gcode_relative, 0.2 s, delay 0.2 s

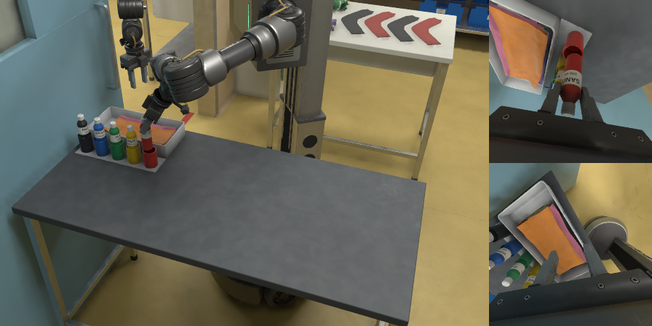R 494 -130 202, 0 0 -100, -81 -58 0, 46. L 509 131 170, 45 -22 -86, 44 90 0, 34. Base. Camera 614 1632 1142, -23 -76 -61, -96 28 1

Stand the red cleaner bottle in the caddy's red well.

T2 G91 G1 X-0.2 Y-0.3 Z-0.8 A0.0 B0.0 C0.0 S31.4
